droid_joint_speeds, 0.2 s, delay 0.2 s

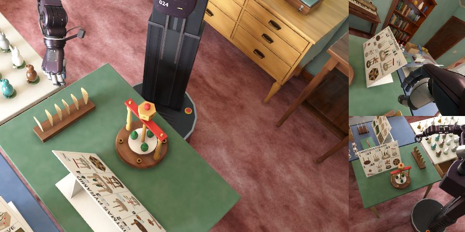R joints 91 69 -94 109 70 -52 38, 520 -254 356, 2 8 -100, 98 18 4, 14, tips 12 26 104, 20 52 105, 5 53 105, -8 34 55, -18 33 50. Torso joints 811. Base. Camera 1077 161 1284, -51 -2 -86, -27 95 14

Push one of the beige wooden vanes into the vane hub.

[-0.41, -0.08, -0.06, -0.39, -0.42, 0.32, 0.55, 0.83, 0.000, 0.000, 0.000, 0.000, 0.000, 0.000, 0.000, 0.000, 0.000, 0.000, 0.000, 0.000, 0.000, 0.000, 0.000, 0.000, 0.000, 0.000, 0.00]
